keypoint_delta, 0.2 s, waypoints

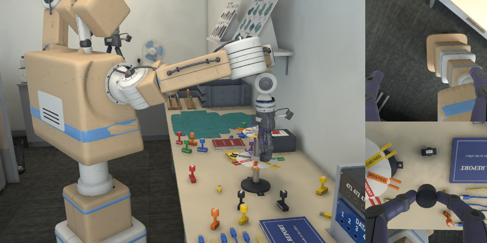R 251 438 1043, 4 100 1, 7 1 -100, 25, tips 0 -21 145, 0 21 146. L -292 222 1496, 0 100 0, 66 0 -75, 126, tips 0 75 146, 0 -74 147. Base. Camera 635, -1 29 96, 100 3 0

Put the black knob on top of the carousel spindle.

R499463523497500486501500516t500518493i500472488 L500500500500499500500499500 B500500500
